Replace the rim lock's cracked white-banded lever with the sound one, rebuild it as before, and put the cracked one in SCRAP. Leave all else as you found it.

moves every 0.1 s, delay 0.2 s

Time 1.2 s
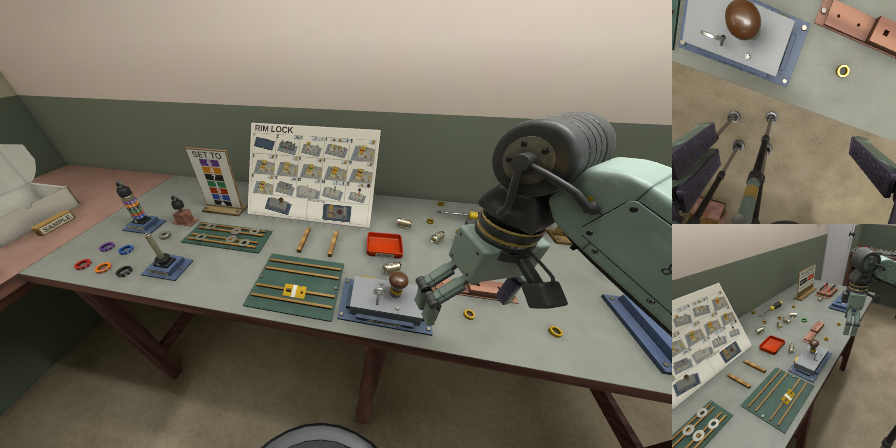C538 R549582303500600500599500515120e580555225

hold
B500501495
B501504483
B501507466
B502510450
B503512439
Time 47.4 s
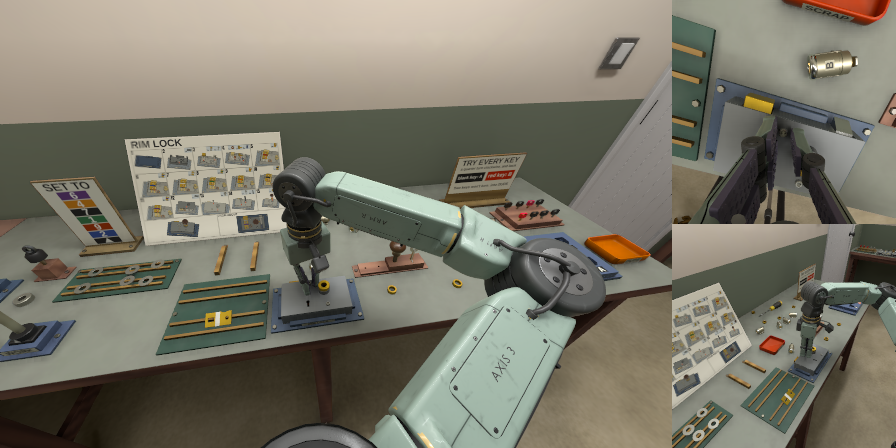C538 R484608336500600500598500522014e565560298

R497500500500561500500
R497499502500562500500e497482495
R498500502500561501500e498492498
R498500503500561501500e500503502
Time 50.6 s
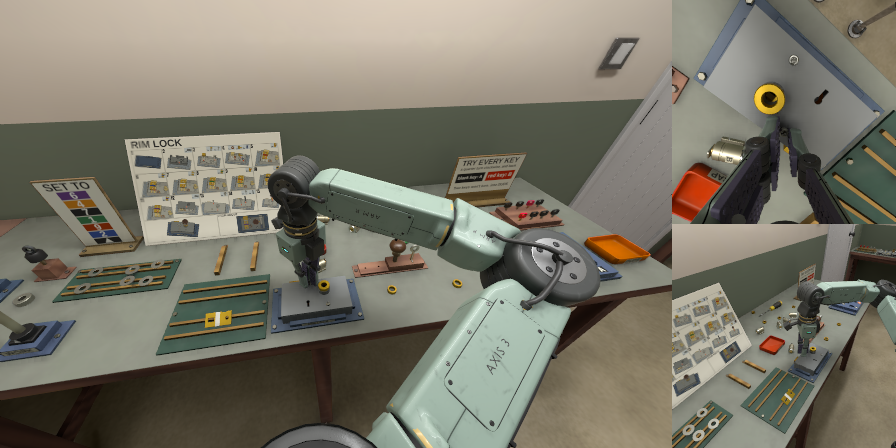C538 R483608338500600500440500420008e563561301

R500499496500439500500e501496497
R500499497499440500500e502499498
R501499497500438500500e501499498
R502499497500439500500e502501498
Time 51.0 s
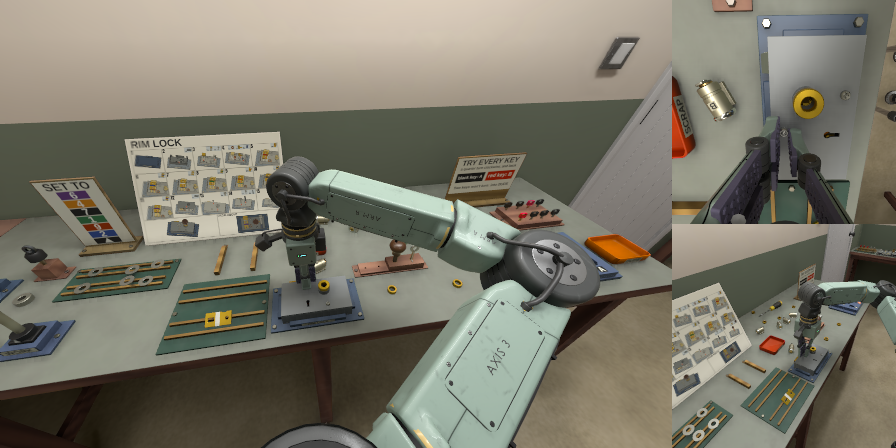C538 R482608337500600500535500406008e564561300

R502499497500439500500e502499497
R503499498499439500500e502498497
R503499499499438500500e502498497
R503499500500439500500e502499497
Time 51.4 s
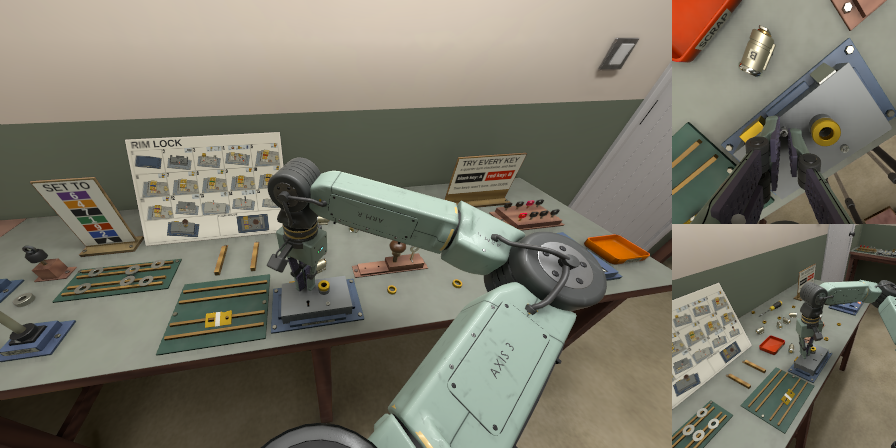C538 R483607336500600500595500469008e565561299

R503500500500439500500
R503500501500444500500
R502500501500463500500
hold
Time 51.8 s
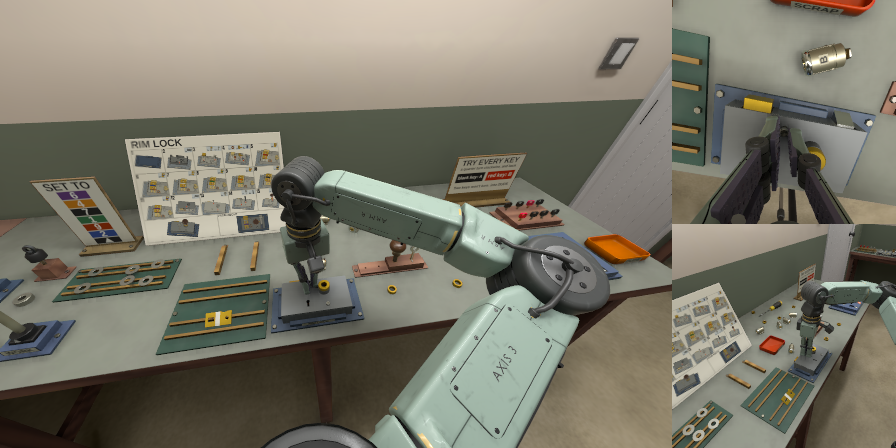C538 R484607336500600500590500543008e565562299

R500500500500498499500
R500500500
R500498500500500500500e501495498
R500490500e500483495
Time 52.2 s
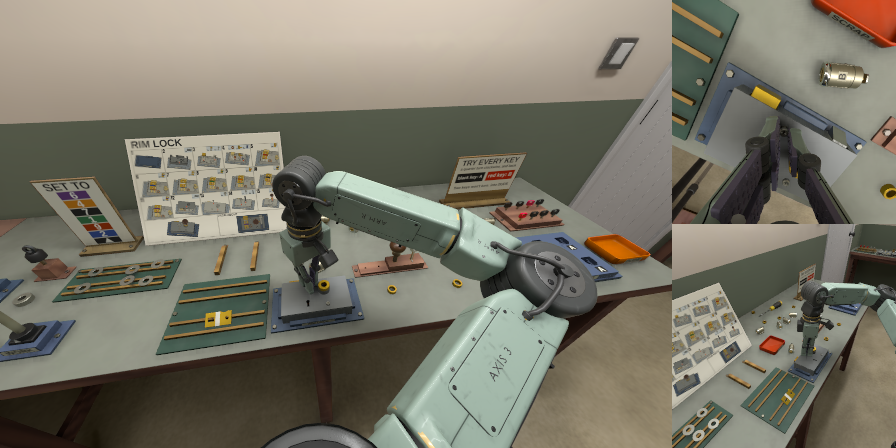C538 R485607336500600500578500562008e565566300

R503482501500503500500e500471490
R513483506500519500500e504473484
R524489512500536500500
R532496516500547500500
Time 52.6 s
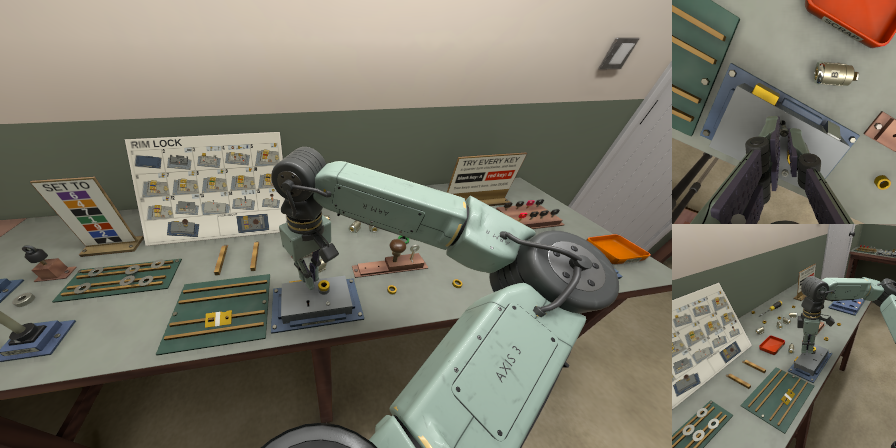C538 R486602336500600500581500559008e565559298

R535499518500551500500
R537500519500553500500
R537500519500554500500e508494482
R536500519500554500500
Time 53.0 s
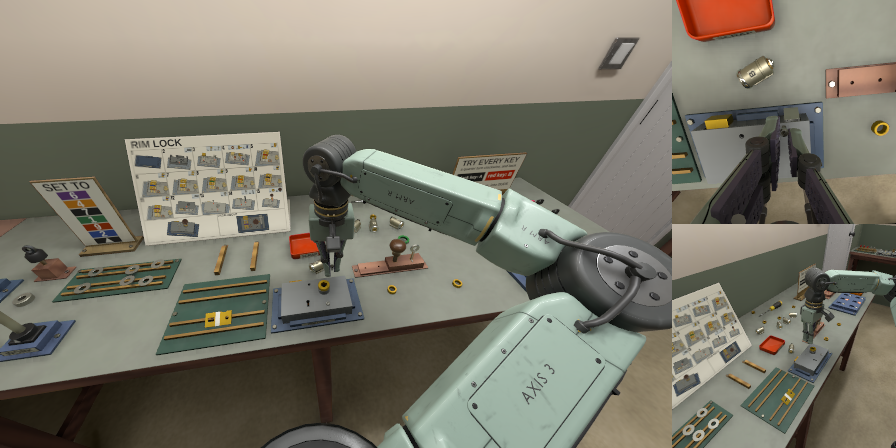C538 R501600344500600499599500485008e570551287

R537500519500554500500
R536500518501552499500
R535501518501552499500
R529507514500543500500
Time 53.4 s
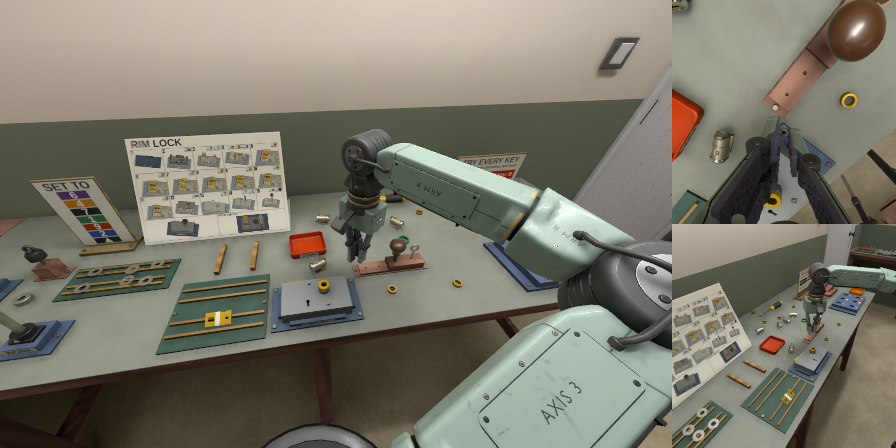C538 R515600351499600499567500426008e572549282

R522514511500532500500e504506498
R511519506500517500500
R503519502501506499500
R500512500
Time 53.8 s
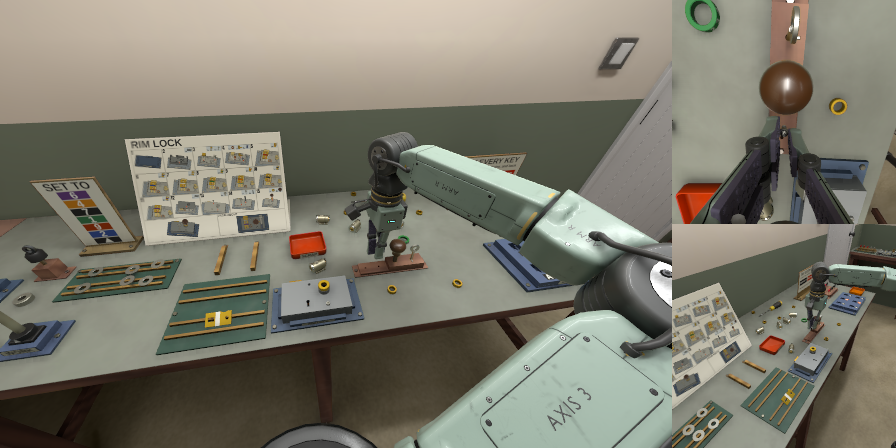C538 R526604356499600500517500401008e572548279

hold
R500500500500500500500
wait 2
R500502500
R500504500
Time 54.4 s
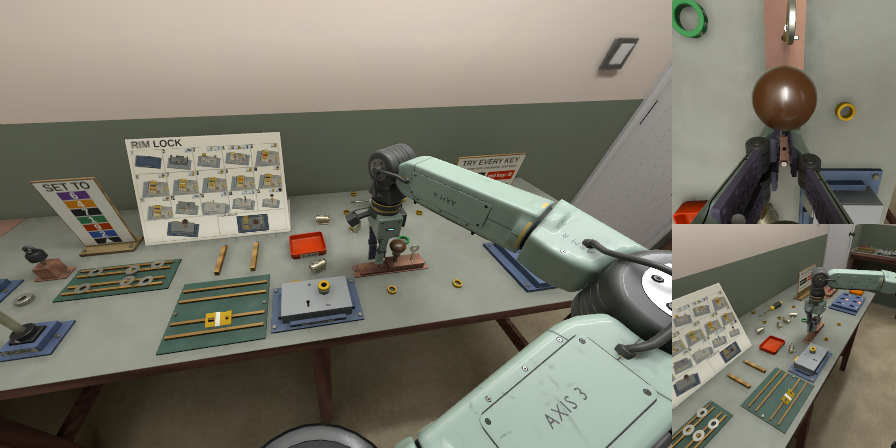C538 R526609356500600500515500401008e573550279

R500505500
R500505500
R500505500
R500505500
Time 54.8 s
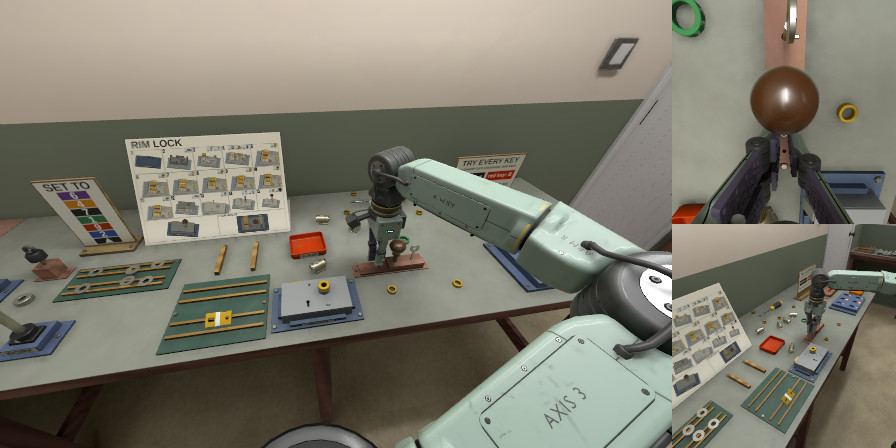C538 R526610356500600500515500401008e574551279

R500505500
R500505500
R500505500
R500505500
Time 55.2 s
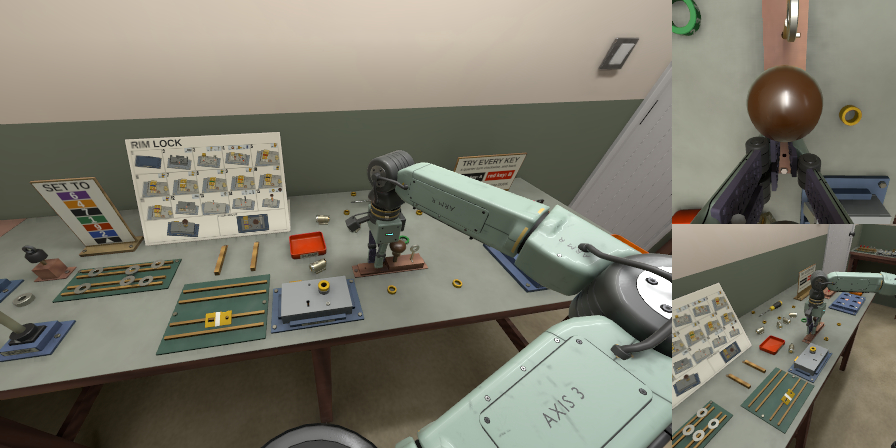C538 R526612356500600500515500401008e574552280

hold
R500501500
R500500500
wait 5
R500500500500500500506
hold
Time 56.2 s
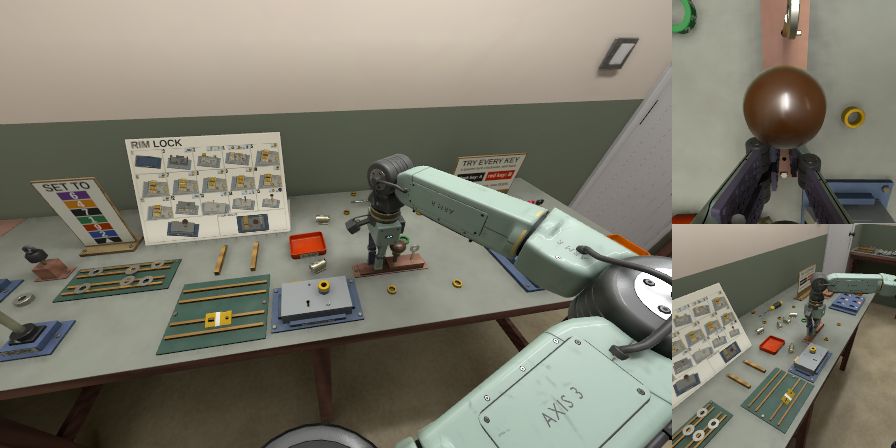C538 R526614356500600500515500401008e574553280

hold
hold
R500496500
R500486500
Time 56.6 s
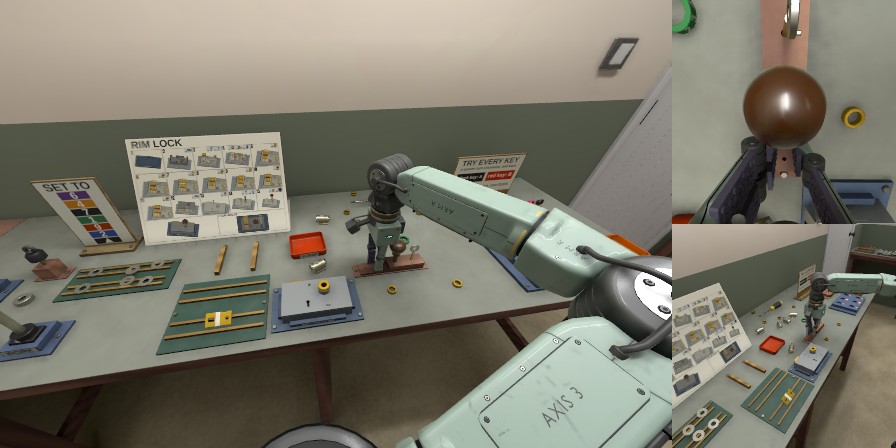C538 R526614356500600500515500401014e574553280

R498476497500504500500
R492469491500514500500e498489496
R485470483500526500500e499492495
R477482475500540500500e499491493
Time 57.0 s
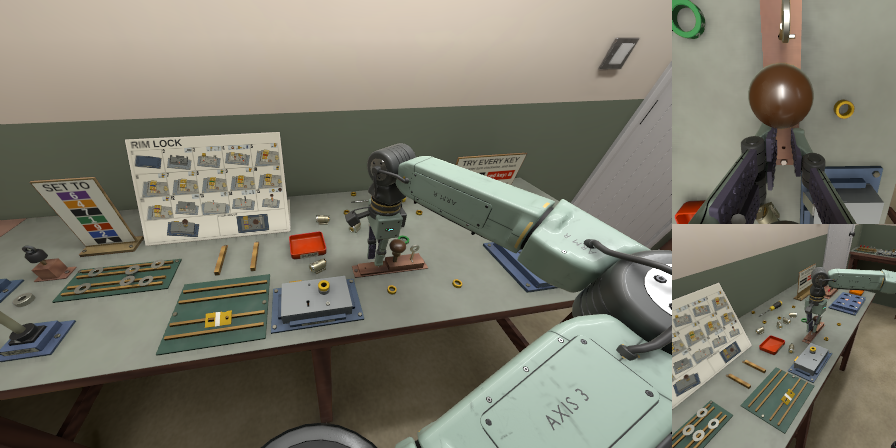C538 R525605355500600500507500400014e573549278

R472496470499548501500e501495493
R471500468499551501500e500493493
R471501469500551501500e500496495
R471500469500551500500e499496497
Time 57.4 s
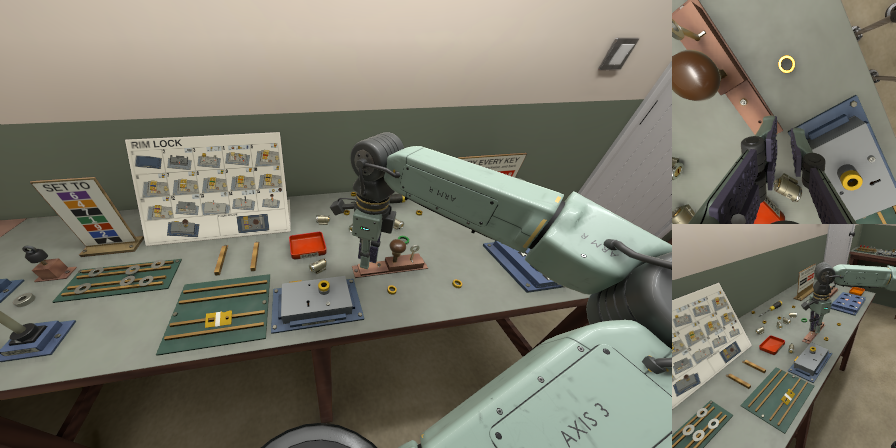C538 R514601343500600500445500416014e573546275

R471500469499551501500e498496499
R472500469499550501500e498497501
R473501470500548501500e497496502
R478505476500540500500e499503506
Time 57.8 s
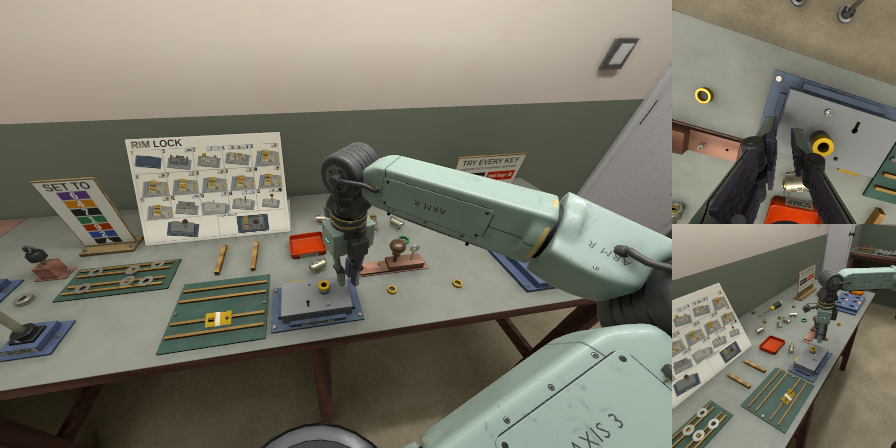C538 R502600330500600500403500474014e573544274

R484510483499529500500e501512511
R491514491499516501500e504522513
R497515498e504519509
R500510500
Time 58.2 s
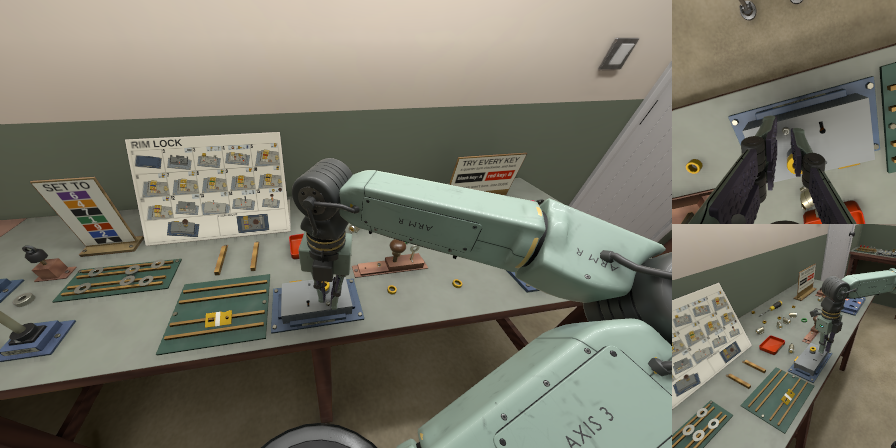C538 R495603323500600500401500516014e573545276

hold
R500500500
hold
R500501500
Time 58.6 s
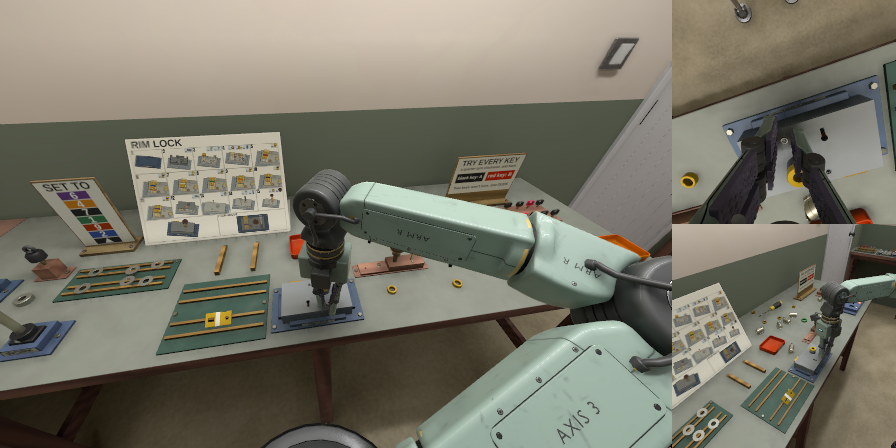C538 R494607322500600500402500518014e574550279

R500503500
R500505500500500500486
hold
hold
hold
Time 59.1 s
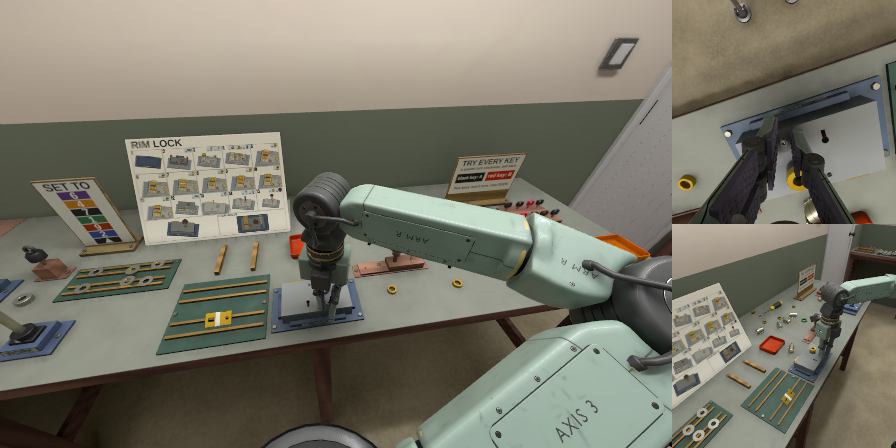C538 R494608322500600500402500518009e574551279

hold
hold
hold
hold
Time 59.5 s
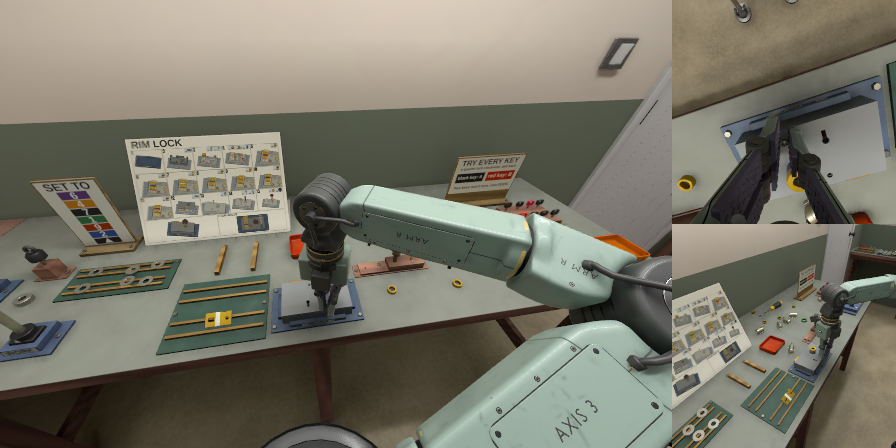C538 R494608322500600500402500518008e574551279

R500500500500495500500
R501500500500476500500
R502500500500457500500
R503500501500449500500
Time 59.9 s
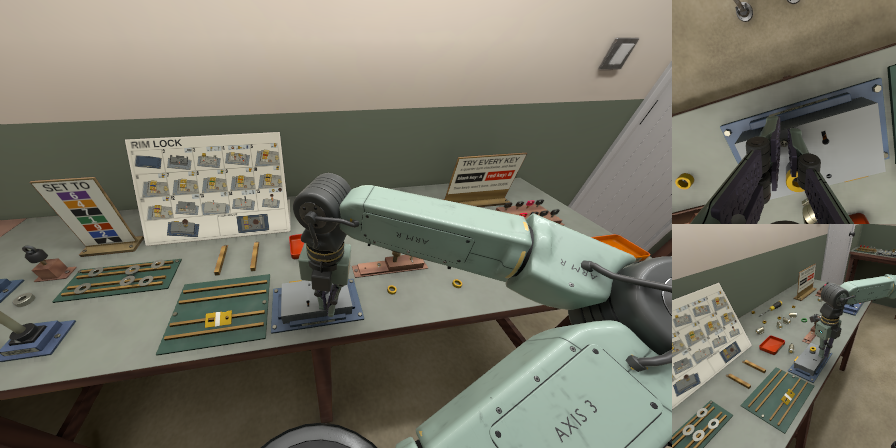C538 R495608322500600500400500504007e574553279

R503500501500447500500
R502500502500446500500e502511503
R502500502500446500500e500505502
R502500503500447500500e499497499
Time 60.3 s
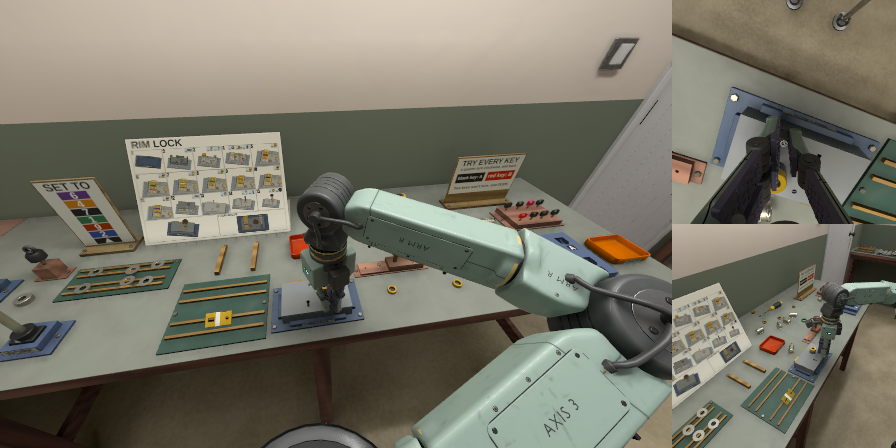C538 R496608323500600500424500434007e575561282

R501500503500448500500
R500500503500448500500e500500501
R500500503500447500500e499500502
R499500503500447500500e500496500
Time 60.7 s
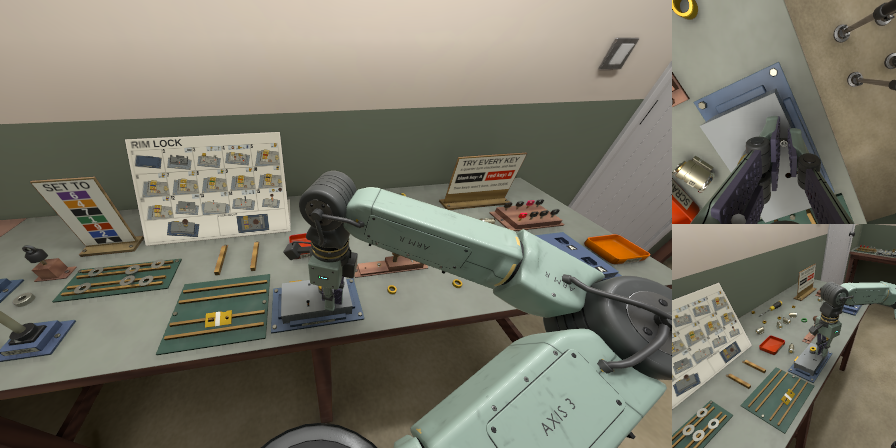C538 R496608324500600500492500400007e575562283

R499500502500457500510e500495499
R500500500500498500506
R501500498500538500500
R502500496500557500500
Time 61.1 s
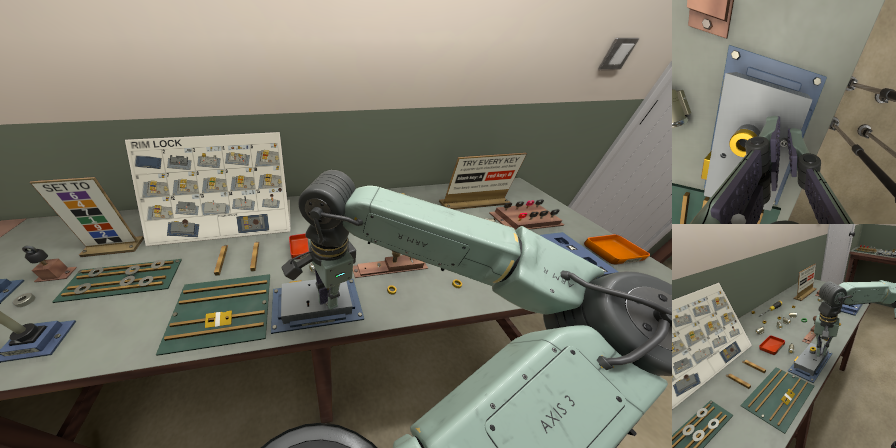C538 R496608325500600500544500410009e575561283

R502500496500562500500
R500500496500562500500
R497500497500561500500e498485493
R496500498500561500500e500501502
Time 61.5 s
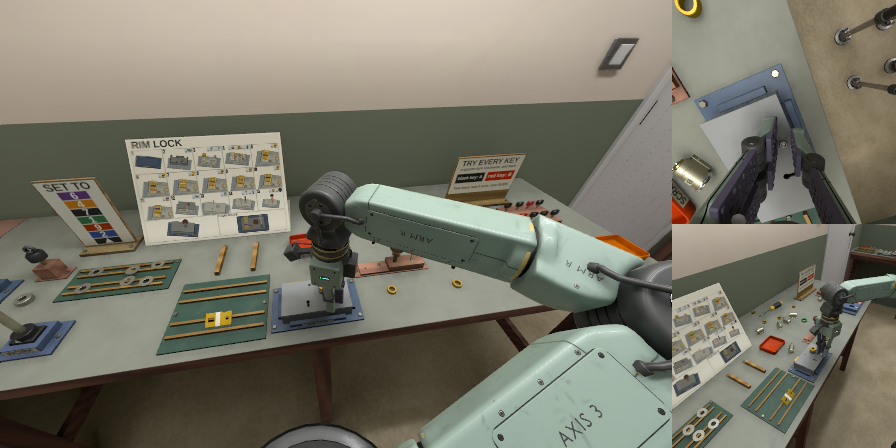C538 R497608323500600500465500406014e574551278

R496500499501562500500e500505504
R497500499501562500500e499501502
R497500500500561500500e500503504
R496500501500561501500e500504505
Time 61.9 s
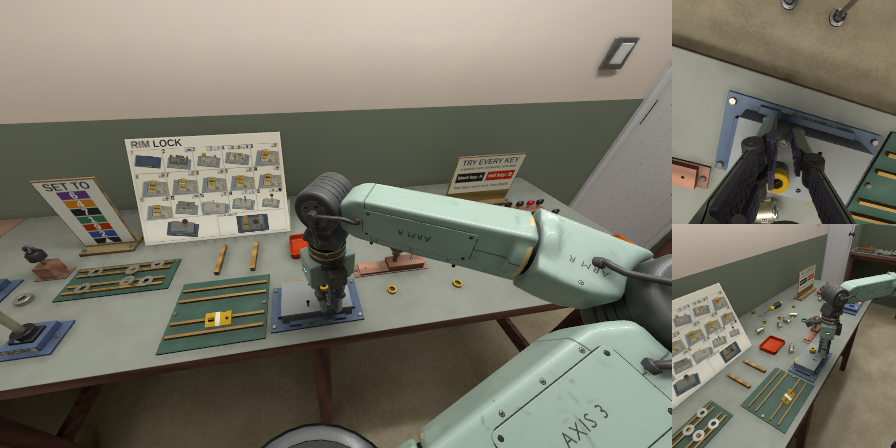C538 R495608322500600500405500468014e573547277

R496500501500562501500e499501504
R497500501500561500500e499502505
R498500502500561500500e498500504
R498500503500562500500e497496502
